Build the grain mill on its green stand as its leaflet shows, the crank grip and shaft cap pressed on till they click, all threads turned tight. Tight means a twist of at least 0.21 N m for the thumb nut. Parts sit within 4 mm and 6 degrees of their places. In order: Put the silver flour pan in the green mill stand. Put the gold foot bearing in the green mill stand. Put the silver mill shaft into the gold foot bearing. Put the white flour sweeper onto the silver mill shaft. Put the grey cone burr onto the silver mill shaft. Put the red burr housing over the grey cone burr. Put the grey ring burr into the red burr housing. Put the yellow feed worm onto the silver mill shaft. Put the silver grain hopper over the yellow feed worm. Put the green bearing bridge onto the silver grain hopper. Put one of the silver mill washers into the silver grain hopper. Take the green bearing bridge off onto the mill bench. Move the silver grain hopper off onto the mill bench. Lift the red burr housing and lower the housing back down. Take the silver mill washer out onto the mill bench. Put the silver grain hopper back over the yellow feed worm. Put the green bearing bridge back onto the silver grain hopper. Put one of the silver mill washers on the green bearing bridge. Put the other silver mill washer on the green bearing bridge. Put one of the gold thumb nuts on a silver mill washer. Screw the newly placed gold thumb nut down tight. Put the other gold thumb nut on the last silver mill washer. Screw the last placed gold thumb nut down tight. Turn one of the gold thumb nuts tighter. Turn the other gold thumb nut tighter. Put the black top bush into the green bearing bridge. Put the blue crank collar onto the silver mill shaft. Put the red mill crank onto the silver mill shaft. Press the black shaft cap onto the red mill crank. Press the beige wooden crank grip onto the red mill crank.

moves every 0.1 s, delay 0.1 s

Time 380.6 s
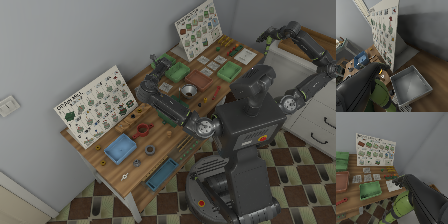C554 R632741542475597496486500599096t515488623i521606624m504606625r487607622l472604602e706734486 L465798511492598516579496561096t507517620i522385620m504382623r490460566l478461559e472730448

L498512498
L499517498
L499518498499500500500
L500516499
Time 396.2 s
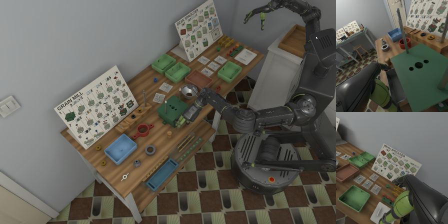C554 R631741594485597479420500560096t515488623i521606624m504606625r487607622l472604602e723734607 L520810463481597516566501575096t510517621i522387621m504383624r490457556l478458551e584740411

hold
L508499494
L515499488
L519499488
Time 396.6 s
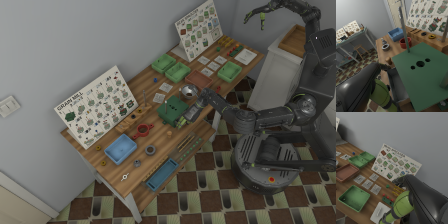C554 R631741594485597479420500560096t515488623i521606624m504606625r487607622l472604602e723734607 L522810461481597516566501575096t510517621i522387621m504383624r490457556l478458551e584740410

L520499494
L520499505e501496499
L519499515e498495508
L512499519
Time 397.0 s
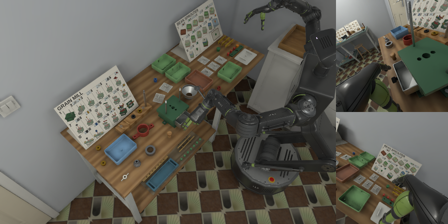C554 R631741594485597479420500560096t515488623i521606624m504606625r487607622l472604602e723734607 L531810461480597516566501575096t510517621i522387621m504383624r490457556l478458551e586739405

L504499517
L497499513
L492499510
L490499509i500498499
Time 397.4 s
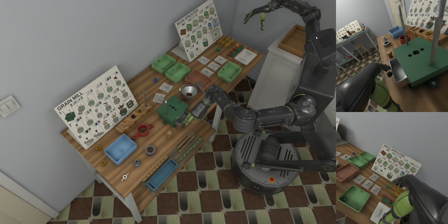C554 R631741594485597479420500560096t515488623i521606624m504606625r487607622l472604602e723734607 L532810468481597516566501575096t510517621i522387621m504383624r490457556l478458551e584738411

L490499509i500497498
L491499508i500496498
L492499507i500493496
L493498506i501493496
